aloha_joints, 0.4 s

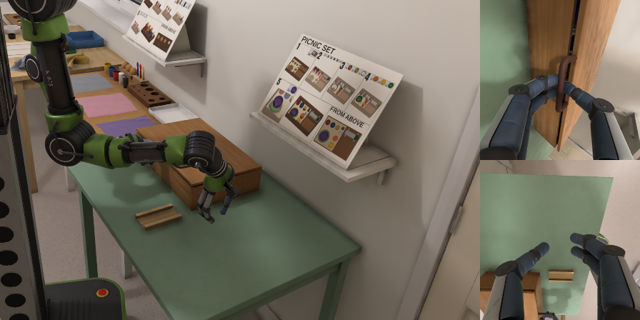R joints 26 -1 104 31 -78 128, 484 -351 232, 0 0 -100, -90 -45 0, 32, tips 0 -25 145, 12 24 147, -12 24 146. L joints -51 -23 74 -106 -78 -48, 373 194 113, 77 27 -58, 55 19 81, 2, tips 0 11 145, 12 -8 146, -12 -8 146. Torso joints 808. Base. Camera 193 -1399 1027, 27 83 -49, 96 -26 9
[-0.888, -0.401, 1.287, -1.857, -1.359, -0.837, 0.02, 0.000, 0.011, 0.145, 0.012, -0.008, 0.146, -0.012, -0.008, 0.146, 0.446, -0.012, 1.810, 0.547, -1.355, 2.237, 0.25, 0.000, -0.025, 0.145, 0.012, 0.024, 0.147, -0.012, 0.024, 0.146, 0.808, 0.000, 0.000, 0.000]

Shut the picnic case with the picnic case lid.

[-0.893, -0.390, 1.259, -1.855, -1.368, -0.825, 0.00, 0.000, 0.005, 0.142, 0.012, -0.001, 0.143, -0.012, 0.000, 0.143, 0.447, -0.012, 1.811, 0.548, -1.355, 2.236, 0.26, 0.000, -0.026, 0.145, 0.012, 0.024, 0.147, -0.012, 0.024, 0.146, 0.808, 0.000, 0.000, 0.000]
